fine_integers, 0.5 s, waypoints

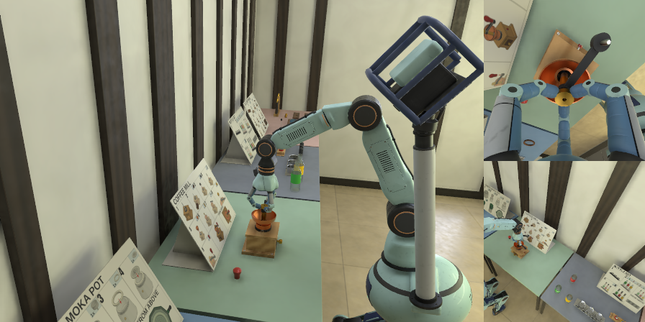R 450 31 167, 0 1 -100, -97 -23 0, 20, tips 0 -18 131, 16 9 131, -16 8 131. Base. Camera 74 1262 855, 33 -87 -36, -93 -37 3
44966,3108,16736,-24630,19410,73,1988,0,-1800,13127,1577,903,13122,-1558,830,13140,0,0,0

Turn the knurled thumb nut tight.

44840,3088,16934,-25334,18477,52,2136,0,-2028,13140,1690,1008,13150,-1679,926,13176,5,3,0
